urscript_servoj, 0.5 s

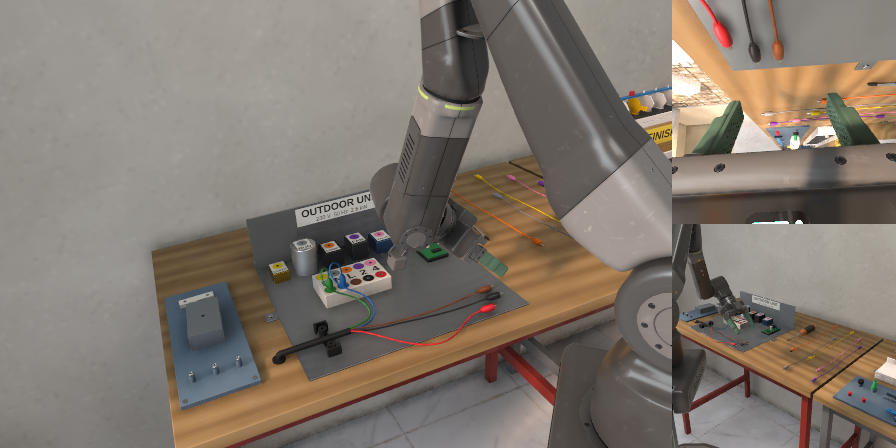R joints 17 45 116 -53 54 -21, 316 -271 858, -46 -53 -71, 76 -65 0, 80. Torso joints 438. Base. Camera 168 496 1333, 43 -78 -46, -89 -44 -10
servoj([0.2985, 0.7857, 2.0302, -0.9199, 0.9477, -0.3691])
rq_move(70)
set_torso([0.438])
set_base([0.000, 0.000, 0.0000])

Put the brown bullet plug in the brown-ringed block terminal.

servoj([0.3071, 0.8639, 2.0334, -0.9763, 0.8976, -0.2894])
rq_move(163)
